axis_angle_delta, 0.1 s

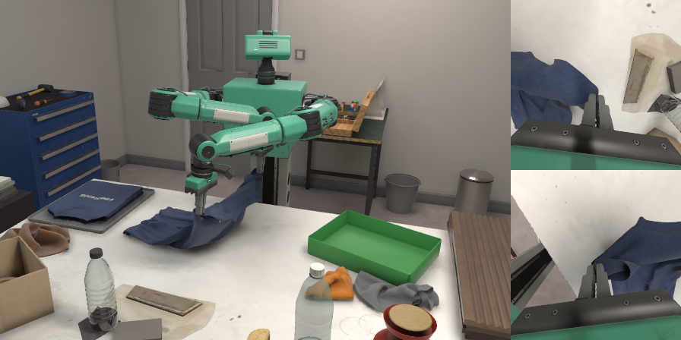R 316 36 1042, -3 -8 -100, 97 -26 -1, 4. L 718 -69 1043, -2 -8 -100, 97 -26 0, 3. Base. Camera 2000 385 1687, -91 -20 -35, -22 98 2

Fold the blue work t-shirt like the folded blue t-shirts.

right position: 0.7 2.5 -2.2; rotation: 0.97 -0.23 0.00 1.4; gripper: 0.1
left position: 0.8 2.5 -2.2; rotation: 0.97 -0.23 0.00 1.4; gripper: 0.1
base: 0.0 0.0 0.0
